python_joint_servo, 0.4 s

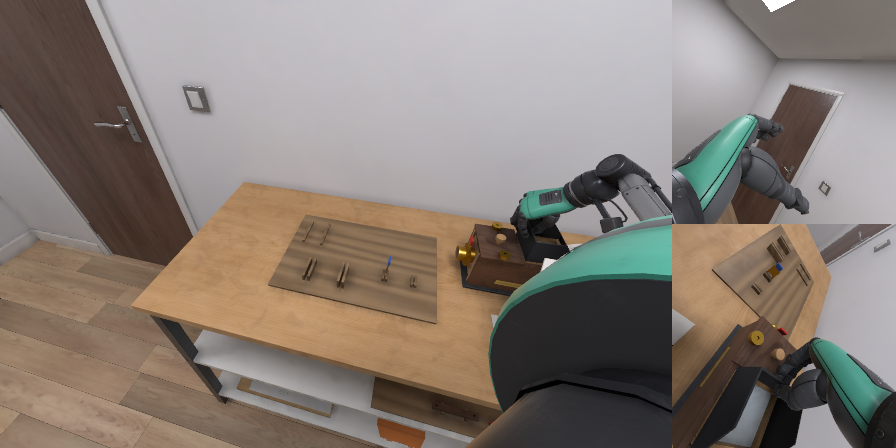R joints -16 59 41 61 80 -76 -95, 290 -723 180, 6 -34 -94, 76 62 -18, 0, tips 15 38 124, 24 51 125, 6 53 124, -10 43 56, -22 42 51. L joints 22 44 54 115 82 -73 47, 381 459 682, 69 -71 -15, -69 -58 -44, 96, tips 15 12 123, 21 -106 124, 4 -106 125, -13 -107 122, -28 -104 102. Torso joints 417. Base. Head -30 41. Camera 76 -42 664, 65 -37 -66, -50 -87 0
right.servo_j([-0.276, 1.028, 0.719, 1.063, 1.396, -1.332, -1.654])
right.gripper.move(0.000)
right.move_thumb(0.015, 0.038, 0.124)
right.move_index(0.024, 0.051, 0.125)
right.move_middle(0.006, 0.053, 0.124)
right.move_ring(-0.010, 0.043, 0.056)
right.move_little(-0.022, 0.042, 0.051)
left.servo_j([0.380, 0.769, 0.934, 2.006, 1.424, -1.282, 0.827])
left.gripper.move(0.096)
left.move_thumb(0.015, 0.012, 0.123)
left.move_index(0.021, -0.106, 0.124)
left.move_middle(0.004, -0.106, 0.125)
left.move_ring(-0.013, -0.107, 0.122)
left.move_little(-0.028, -0.104, 0.102)
torso.move(0.417)
base.move(0.000, 0.000, 0.000)
head.move(-0.520, 0.717)

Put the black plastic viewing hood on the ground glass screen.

right.servo_j([-0.239, 1.027, 0.725, 0.993, 1.444, -1.361, -1.706])
right.move_thumb(0.016, 0.050, 0.120)
right.move_index(0.022, 0.046, 0.124)
right.move_middle(0.006, 0.049, 0.122)
right.move_little(-0.021, 0.041, 0.052)
head.move(-0.517, 0.715)
